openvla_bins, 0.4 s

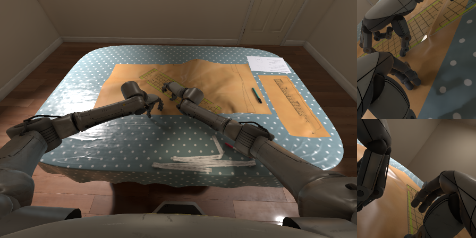R -67 -151 897, -36 20 91, -58 -81 -6, 47, tips 13 19 134, 25 83 135, 6 83 135, -10 43 71. L -135 -39 831, -5 65 76, -59 59 -55, 64, tips 12 -11 134, 26 -90 136, 7 -91 135, -11 -44 72. Camera 664, 0 -60 -80

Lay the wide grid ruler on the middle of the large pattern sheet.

129 127 129 128 128 128 126 128 128 128 128 128 128 128 128 128 128 128 128 128 128 128 128 128 128 167 128 128 128 128 128 128 128 128 128 128 128 128
